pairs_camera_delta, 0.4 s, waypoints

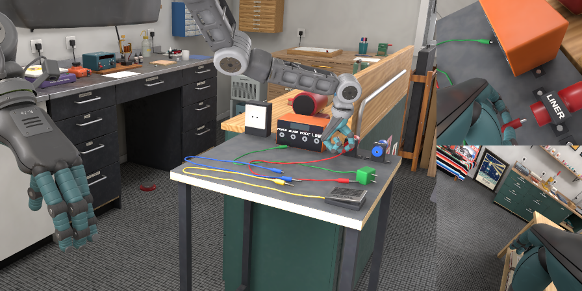R -193 87 540, -1 94 33, 75 22 -62, 96, tips 15 -12 123, 21 106 124, 4 106 125, -13 107 122. L 400 25 1406, 50 84 20, 77 -33 -55, 0, tips 17 -34 107, 19 -54 109, 7 -45 62, -10 -43 56. Base. Camera 508, 1 -94 -33

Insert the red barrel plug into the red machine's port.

R: position x=+0 y=+0 z=+0 | L: position x=+11 y=-7 z=+14 rotation rx=+0.0 ry=+0.4 rz=+0.1 grip=-1 thumb thumb_x=+2 thumb_y=-14 thumb_z=-9 index index_x=+3 index_y=+17 index_z=-12 middle middle_x=+0 middle_y=+0 middle_z=+0 ring ring_x=+0 ring_y=+1 ring_z=+0 | base forward=+0 left=+0 turn_left=+0.0
